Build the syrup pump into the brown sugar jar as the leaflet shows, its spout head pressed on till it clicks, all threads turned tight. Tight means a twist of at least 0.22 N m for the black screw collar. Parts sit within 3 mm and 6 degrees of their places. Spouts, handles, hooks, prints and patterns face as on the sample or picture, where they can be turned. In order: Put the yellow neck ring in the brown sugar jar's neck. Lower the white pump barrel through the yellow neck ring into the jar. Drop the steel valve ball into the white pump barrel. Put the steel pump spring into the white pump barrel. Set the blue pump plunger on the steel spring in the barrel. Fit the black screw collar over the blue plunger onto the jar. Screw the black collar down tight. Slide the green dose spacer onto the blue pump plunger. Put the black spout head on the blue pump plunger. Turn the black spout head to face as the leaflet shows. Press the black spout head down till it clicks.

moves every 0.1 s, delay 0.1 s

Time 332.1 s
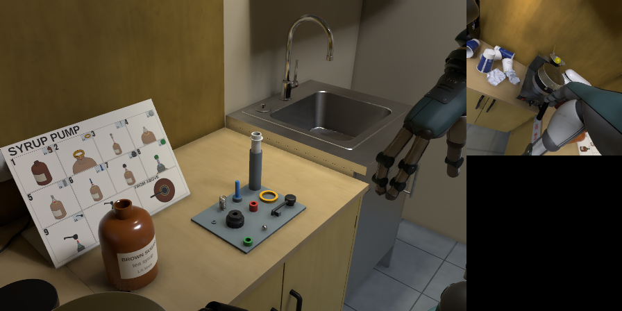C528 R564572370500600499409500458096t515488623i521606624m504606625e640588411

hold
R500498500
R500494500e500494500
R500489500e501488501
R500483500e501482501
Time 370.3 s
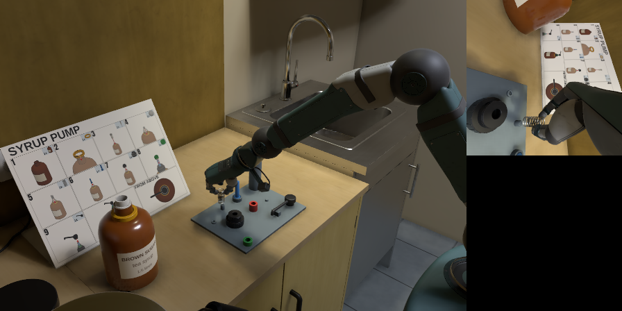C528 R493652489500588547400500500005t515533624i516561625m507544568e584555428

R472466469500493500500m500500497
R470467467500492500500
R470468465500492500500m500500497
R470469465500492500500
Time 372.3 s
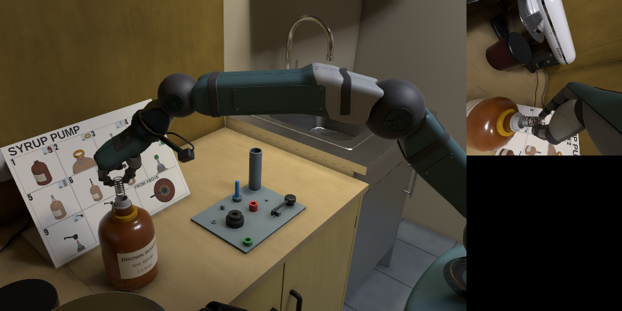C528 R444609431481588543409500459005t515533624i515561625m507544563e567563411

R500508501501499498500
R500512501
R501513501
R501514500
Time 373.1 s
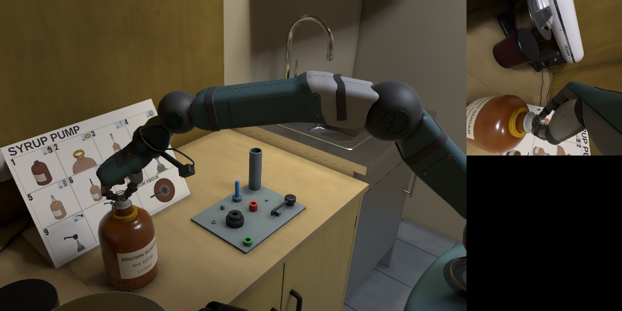C528 R444618431482588543409502459005t515533624i515561625m507544563e566564411

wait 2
Rt501505499i501495499
R500499500t500499500i500499500
R500498500t500498500i500502500
R500497500t500496500i500504500
R501493498t500493500i500507500m500500502
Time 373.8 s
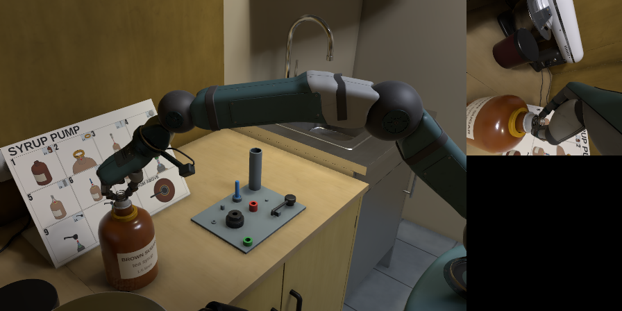C528 R444617431482588543409502459008t515530624i515563626m507544563e566564411

R502488498t500497500i500503500m500497504
R507486503m500498507
R513489510500501500500m499499507
R523497521500504500500i500499500m499501506
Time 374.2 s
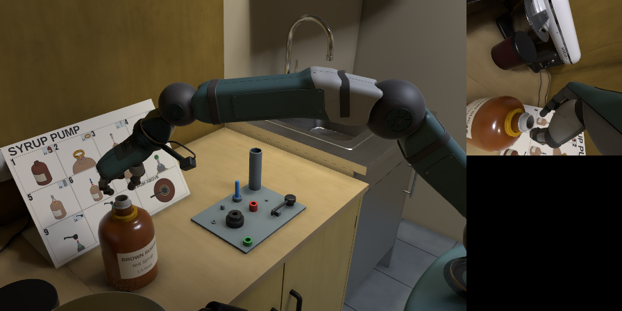C528 R446613432482588543409502459013t515527624i515567626m507542568e569561412

R532505530500505500500m500500502
R538513536501506501500m500501502
R539518537501506501500
R538520537501507500500
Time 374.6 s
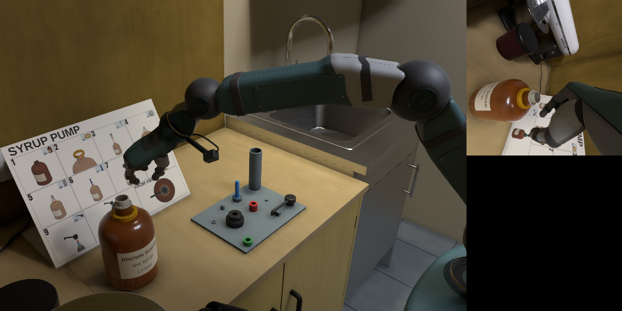C528 R458615442484588545406501465013t515527624i516567626m506542572e578555413

R538520538501507500500m500501502
R537519539502507500500
R537519539502507500500
R536519541502507500500
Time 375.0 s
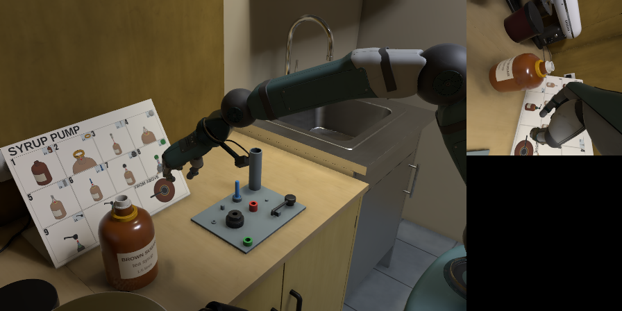C528 R476624459489587548403501475013t515527624i516567626m506544574e589549416

R535518542503507501500
R535517543503507501500
R534518543503508500500
R532519544503508500500
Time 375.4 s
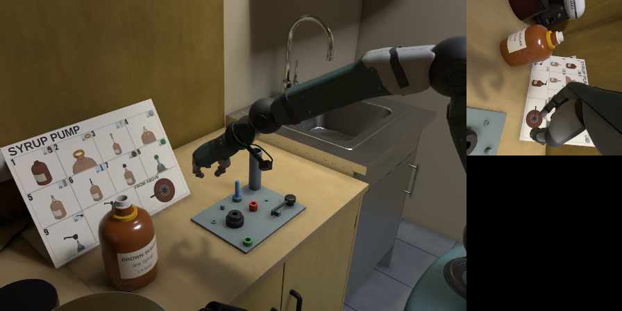C528 R489631474492585552401500485013t515527624i516567626m506544575e593548419

R530522543503508500500
R525525540503507500500
R519528534503505500500
R511525523502503500500
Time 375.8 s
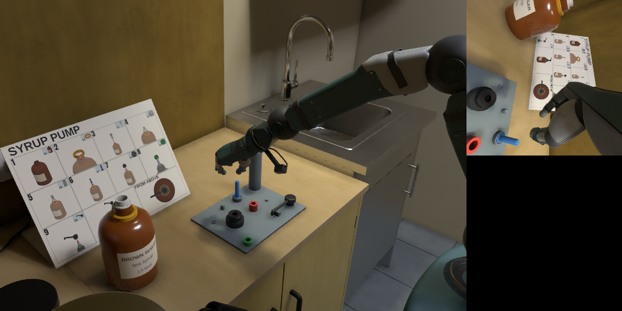C528 R502640491498583556400500495013t515527624i516567626m506544575e594549424

R505518512501502500500
R502509505
hold
hold
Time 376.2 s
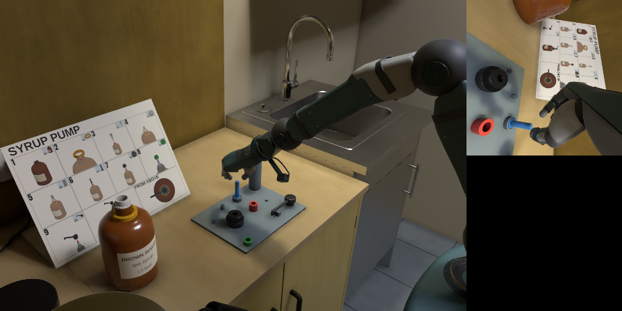C528 R505648497500582557400500499013t515527624i516567626m506544575e591551428

hold
R500506503
R500513505500501500500
R499520507
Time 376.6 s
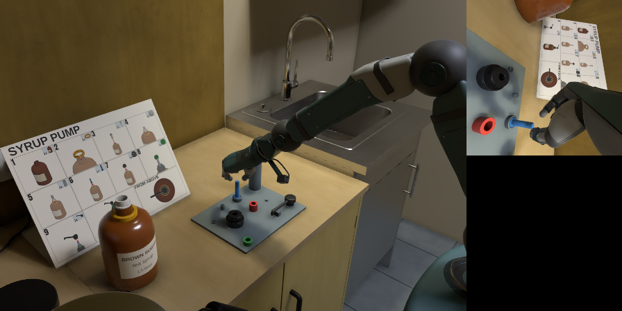C528 R505650498500582558400500499013t515527624i516567626m506544575e591552429

R500522507500501500500t500505500i500494500
R500518506500501500500
R500513505t500505500i500494500
Rt500505500i501494500
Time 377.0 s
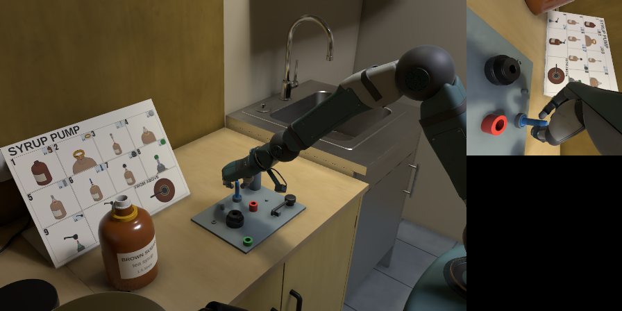C528 R505658501501582557400500501006t515532624i516561626m506544575e586556433

Rt500504500i501494500
R501500500t500504500i501493500
Rt500504499i500494498m500500499
Rt501512496i502487495m500500497
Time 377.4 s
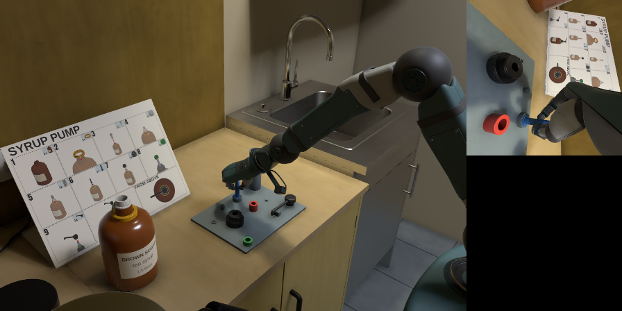C528 R505659501501582557400500501002t515533625i516557627m506544574e586556433

R500500500t502520492i504481491
R500499500t502521492i504480491m500500497
R500494500t502521492i501478490m500500497
R500487499m500500497
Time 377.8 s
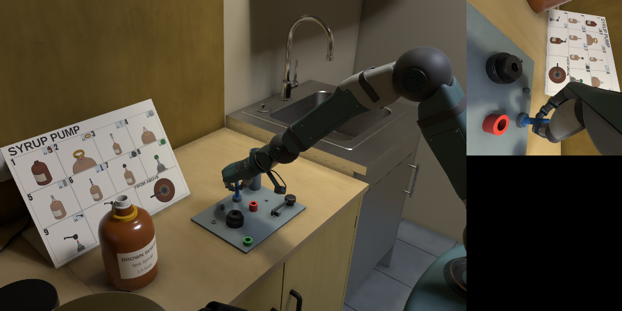C528 R505658501501582557400500501000t515535624i516556626m506544570e586555433

R497477496500499500500m500500497
R492472491500498500500t503521492m500500497
R483469481500496500500
R475469472500493500500m500500497
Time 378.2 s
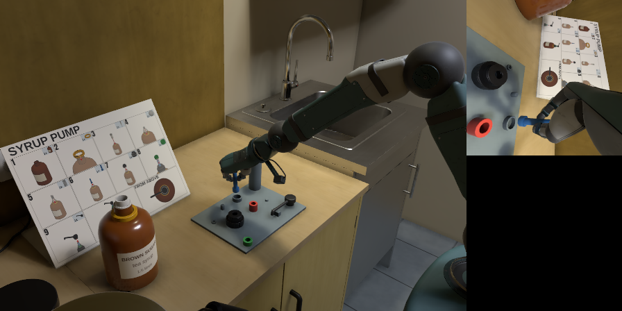C528 R502649499499582557400500498000t515535624i517556626m506544567e589553430

R470470466500492500500
R468472464500492500500t504521492m500500497
R467474463500491500500
R467474463500491500500
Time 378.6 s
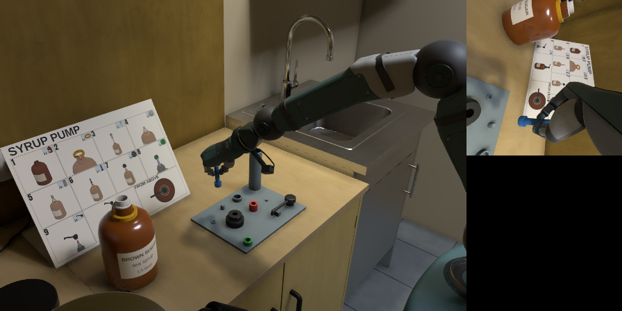C528 R487635483492582557401500485000t515535624i517556626m506544564e589550423

R467473463500492500500
R468473463499492500500
R469472462500492500500
R469471462500492500500
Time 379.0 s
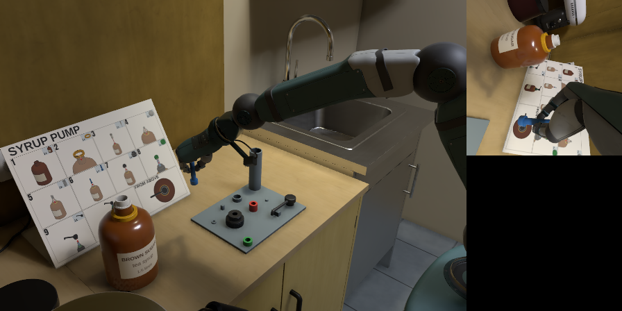C528 R474623468485582555404501473000t515535624i517556626m506544563e586551419

R470471462500492501500
R470471462500493501500
R471473461500493500500
R470476459500492500500
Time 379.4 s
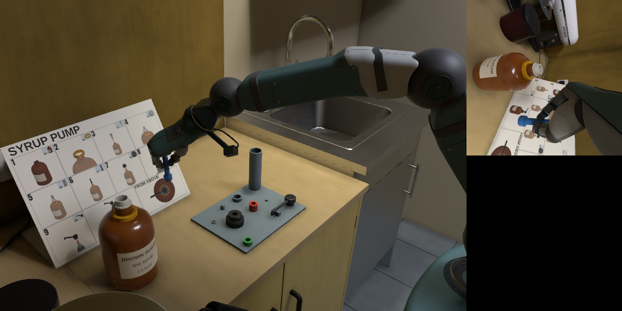C528 R461611452479582553407501462000t515535624i517556626m506544563e582553415

R469480458500492500500
R469484458500493500500
R473491463500494501500t505521492i503479491m500501499
R478499470500495501500
